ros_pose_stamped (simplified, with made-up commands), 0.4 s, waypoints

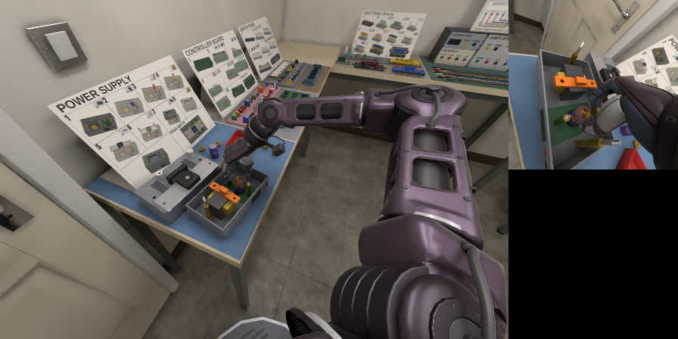R 461 -193 81, 0 0 -100, 35 94 0, 39, tips 13 14 104, 19 65 105, 5 65 105, -8 34 56, -18 32 50. Base. Head -31 46. Camera 120 -44 482, 60 -36 -72, -51 -86 0
pose: {position: {x: 0.4612, y: -0.1931, z: 0.0811}, orientation: {x: -0.177, y: -0.984, z: 0.001, w: 0.000}}
gripper: {position: 0.0385}
thumb: {thumb_x: 0.0129, thumb_y: 0.0137, thumb_z: 0.1041}
index: {index_x: 0.0195, index_y: 0.0646, index_z: 0.1050}
middle: {middle_x: 0.0055, middle_y: 0.0649, middle_z: 0.1051}
ring: {ring_x: -0.0084, ring_y: 0.0336, ring_z: 0.0555}
little: {little_x: -0.0179, little_y: 0.0324, little_z: 0.0497}
base: {forward: 0.0000, left: 0.0000, turn_left: 0.000}
head: {pan: -0.537, tilt: 0.798}

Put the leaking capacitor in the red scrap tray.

pose: {position: {x: 0.4611, y: -0.1934, z: 0.0575}, orientation: {x: -0.176, y: -0.984, z: 0.001, w: 0.000}}
gripper: {position: 0.0386}
thumb: {thumb_x: 0.0131, thumb_y: 0.0137, thumb_z: 0.1041}
index: {index_x: 0.0194, index_y: 0.0649, index_z: 0.1051}
middle: {middle_x: 0.0054, middle_y: 0.0655, middle_z: 0.1051}
ring: {ring_x: -0.0085, ring_y: 0.0336, ring_z: 0.0557}
little: {little_x: -0.0173, little_y: 0.0322, little_z: 0.0490}
